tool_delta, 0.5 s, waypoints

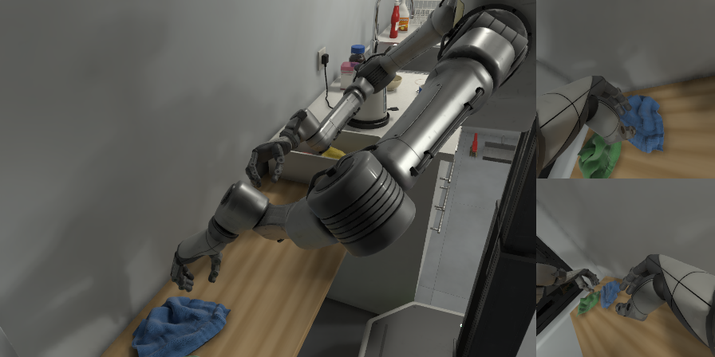R -43 607 949, -4 40 -91, -100 0 5, 26, tips 15 30 134, 25 72 136, 7 72 135, -11 73 131. L -193 678 662, -3 100 0, 100 3 8, 32, tips 15 -27 134, 25 -75 136, 7 -74 135, -11 -75 131. Camera 818, -3 54 84, 100 6 0

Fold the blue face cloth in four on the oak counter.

R500500500500500500499t500500500i500500499m500500500 L501504539500499485521t498512500i500488500m500488500r500488500
